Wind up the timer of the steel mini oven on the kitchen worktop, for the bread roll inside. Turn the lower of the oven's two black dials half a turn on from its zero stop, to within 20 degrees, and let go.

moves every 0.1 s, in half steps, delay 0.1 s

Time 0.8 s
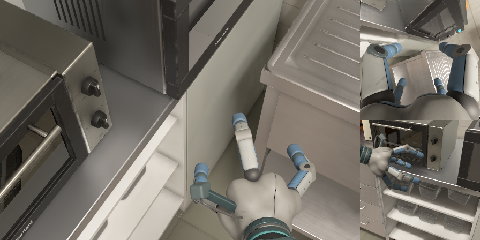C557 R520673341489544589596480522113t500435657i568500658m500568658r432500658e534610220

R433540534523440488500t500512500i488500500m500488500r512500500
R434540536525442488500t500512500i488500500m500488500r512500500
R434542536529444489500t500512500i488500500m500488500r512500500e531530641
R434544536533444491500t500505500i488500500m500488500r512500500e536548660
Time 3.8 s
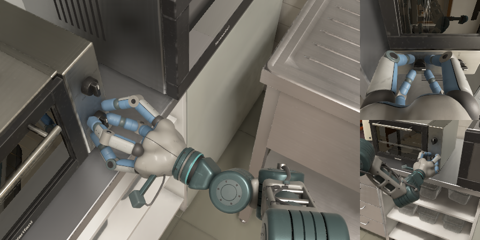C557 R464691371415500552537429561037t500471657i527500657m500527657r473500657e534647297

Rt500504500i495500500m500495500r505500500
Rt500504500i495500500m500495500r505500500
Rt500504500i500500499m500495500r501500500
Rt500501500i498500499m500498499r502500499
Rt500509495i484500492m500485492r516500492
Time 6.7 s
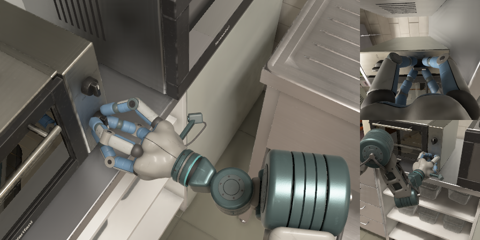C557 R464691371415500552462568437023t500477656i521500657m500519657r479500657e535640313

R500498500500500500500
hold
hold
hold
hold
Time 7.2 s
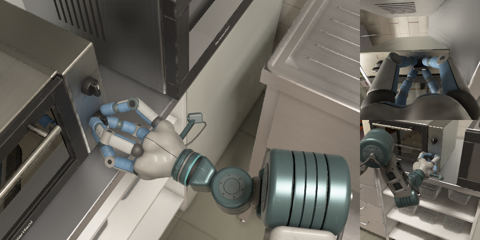C557 R464691371415501552462568437023t500477656i521500657m500520657r479500657e535640313

R502498500
R502496500
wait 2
Rt500511495i481500490m500482490r519500490
Rt500499500i499500500m500499500r499500500
Rt500498500i502500500m500502500r498500500
Rt500496500i504500500m500504500r496500500
Rt500489500i511500499m500512499r488500499
Rt500489501i515500499m500516499r486500500
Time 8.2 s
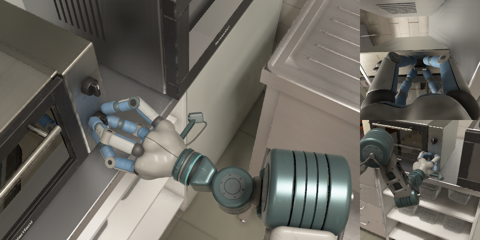C557 R464691371415500552462568437032t500474656i526500657m500525658r476500657e536639313

Ri510500500m500513500
Rm500506500
Rm500501500
Rt500499500m500499500
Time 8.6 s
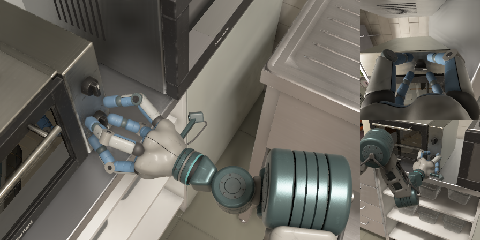C557 R464691371415500552462568437055t500464657i537500657m500538657r463500657e536639313

R502500498
R507500495
R515500491498500498500
R521498486496500496500
R530496481497500494500
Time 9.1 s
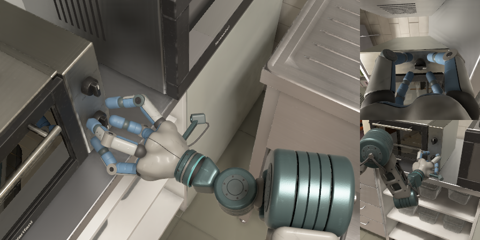C557 R466691370415502552462568437055t500463657i537500657m500537657r463500657e537638311

R538494475495500491500
R545492474495500489500
R547490472495500489500
R547488472493500491500
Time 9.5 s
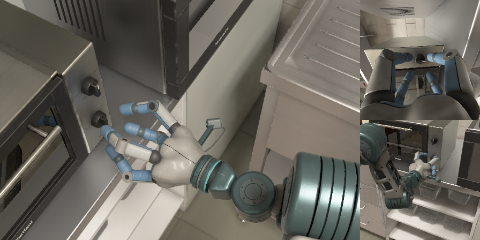C557 R475690364415509552466568434055t500463657i537500657m500537657r463500657e543631304

R545486474493498491500
R538486477495498491500
R532488483497500494500e507476463
R521492488496500496500e503486470
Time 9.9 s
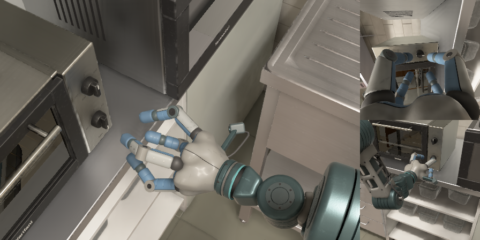C557 R483687359416516552470567432055t500463657i537500657m500537657r463500657e546624296

hold
hold
hold
hold
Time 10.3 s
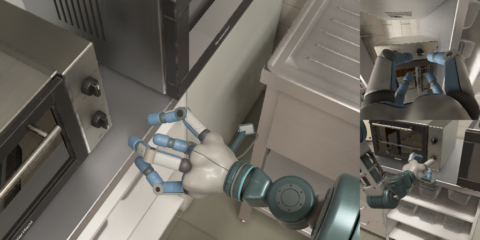C557 R485686358416517551471566431055t500463657i537500657m500537657r463500657e546623294

hold
hold
hold
hold
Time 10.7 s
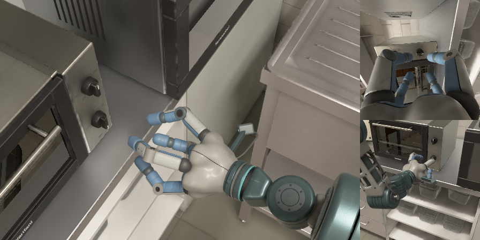C557 R485686358416517551471566431055t500463657i537500657m500537657r463500657e546623294

hold
hold
hold
hold
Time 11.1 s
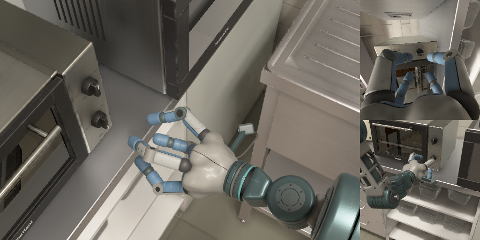C557 R485686358416517551471566431055t500463657i537500657m500537657r463500657e546623294

done
